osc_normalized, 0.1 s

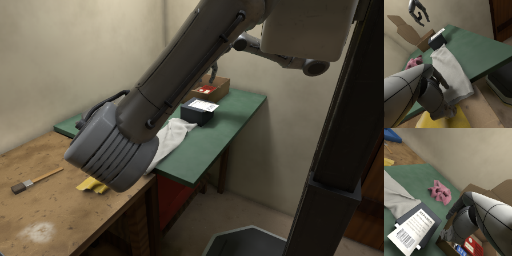R 434 -282 973, -1 0 -100, 99 16 -1, 17, tips 15 28 134, 17 74 136, 7 47 80, -11 43 71. L 464 175 817, 0 0 -100, -8 100 0, 29, tips 13 -19 134, 16 -82 135, 7 -47 80, -11 -43 71. Base. Camera -27 700 1350, 41 -77 -50, -88 -48 3

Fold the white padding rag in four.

[0.000, 0.000, 0.000, 0.000, 0.000, 0.000, 0.68, 0.000, 0.000, 0.000, 0.000, 0.000, 0.000, 0.000, 0.000, 0.000, 0.000, 0.000, 0.000, 0.002, -0.013, -0.005, 0.000, 0.000, 0.000, 0.42, 0.000, 0.000, 0.000, 0.000, 0.000, 0.000, 0.000, 0.000, 0.000, 0.000, 0.000, 0.000, 0.000, 0.000, 0.000]
